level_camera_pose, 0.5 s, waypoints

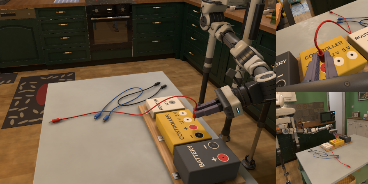R 193 426 626, -91 41 1, 1 1 100, 13. Base. Camera 544, 0 49 87, 100 0 0
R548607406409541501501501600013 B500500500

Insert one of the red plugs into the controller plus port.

R548611406409542501501501600000
